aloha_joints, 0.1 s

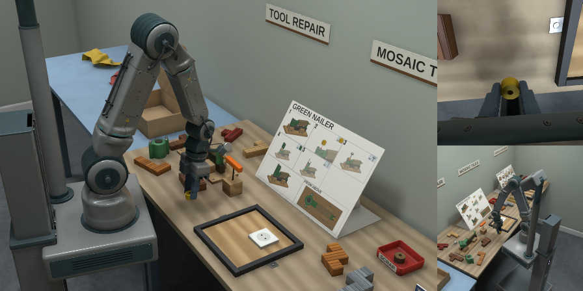R joints -2 20 18 141 -10 30 15, 320 88 72, -17 -4 -98, 23 -97 0, 28. Torso joints 560. Base. Camera -5 -1241 980, 26 84 -48, 95 -30 0
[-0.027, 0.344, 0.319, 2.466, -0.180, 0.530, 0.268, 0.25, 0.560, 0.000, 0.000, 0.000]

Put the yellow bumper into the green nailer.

[-0.116, 0.356, 0.355, 2.358, -0.140, 0.627, 0.348, 0.00, 0.560, 0.000, 0.000, 0.000]
